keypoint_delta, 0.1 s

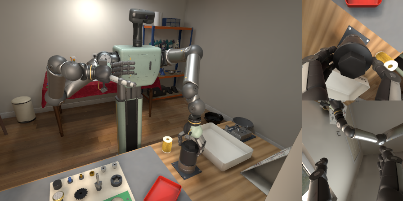R -73 196 675, 99 7 15, -13 -20 97, 126, tips 0 -75 145, 23 74 147, 0 74 147, -23 74 147. L 227 565 674, 1 100 0, -83 1 56, 89, tips 0 54 145, 23 -48 146, 0 -53 146, -23 -47 146. Base. Camera 710, 2 42 91, 100 -5 0

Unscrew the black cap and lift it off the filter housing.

R500500500500500500500500500 L500500500523500485477500516t500474498i500513499m500514501r500513500 B500500500
